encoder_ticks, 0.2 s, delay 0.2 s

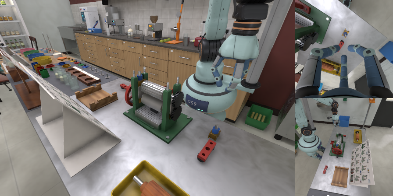R joints -33 -5 117 -6 60 -55, 290 185 225, -2 -1 -100, -1 100 -1, 25, tips 0 -20 146, 17 10 147, -18 11 146. Torso joints 208. Base. Camera 751 278 424, -61 -59 -52, -69 72 -1
1669,1995,3378,1976,2735,1426,25,0,-20,146,17,10,147,-18,11,146,208,0,0,2048

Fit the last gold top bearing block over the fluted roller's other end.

1669,2097,3469,1953,2537,1454,25,0,-20,146,17,10,147,-18,11,146,208,0,0,2048
